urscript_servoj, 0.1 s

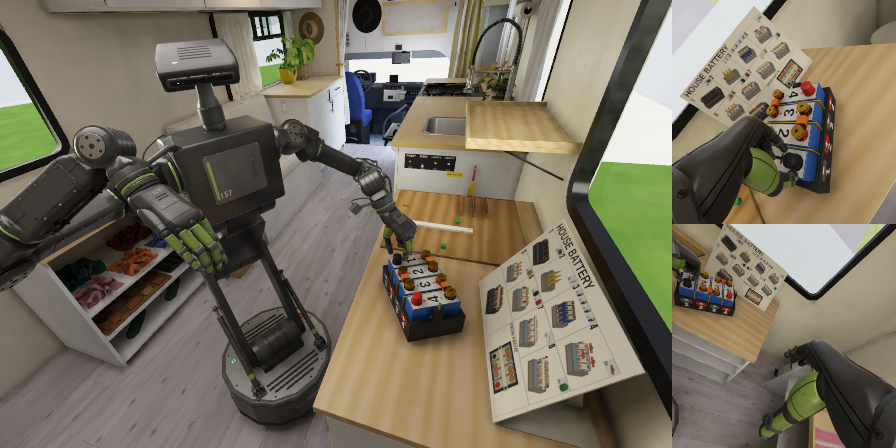R joints 86 62 -46 129 -92 95 -139, 381 -211 382, 0 -1 -100, 92 39 0, 96, tips 15 -12 123, 21 106 124, 4 106 125, -13 107 122, -28 104 102. L joints 28 50 -28 122 34 -89 48, 462 275 142, -2 1 -100, -99 -14 2, 17, tips 15 -24 125, 15 -69 126, 6 -43 73, -10 -41 64, -21 -39 59. Torso joints 456. Base. Camera 899 -279 726, -66 50 -56, 64 76 -7
servoj([1.5014, 1.0894, -0.8067, 2.2498, -1.5976, 1.6646, -2.4278]) # right
rq_move(0) # right
set_thumb([0.015, -0.012, 0.123]) # right
set_index([0.021, 0.106, 0.124]) # right
set_middle([0.004, 0.106, 0.125]) # right
set_ring([-0.013, 0.107, 0.122]) # right
set_little([-0.028, 0.104, 0.102]) # right
servoj([0.4925, 0.8799, -0.4941, 2.1270, 0.5902, -1.5620, 0.8399]) # left
rq_move(209) # left
set_thumb([0.015, -0.024, 0.125]) # left
set_index([0.015, -0.069, 0.126]) # left
set_middle([0.006, -0.043, 0.073]) # left
set_ring([-0.010, -0.041, 0.064]) # left
set_little([-0.021, -0.039, 0.059]) # left
set_torso([0.456])
set_base([0.000, 0.000, 0.0000])

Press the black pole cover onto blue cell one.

servoj([0.5050, 0.8826, -0.4834, 2.1372, 0.6002, -1.5726, 0.8406]) # left
rq_move(208) # left
set_ring([-0.010, -0.041, 0.065]) # left
set_little([-0.021, -0.039, 0.060]) # left
set_base([0.000, 0.000, -0.0001])
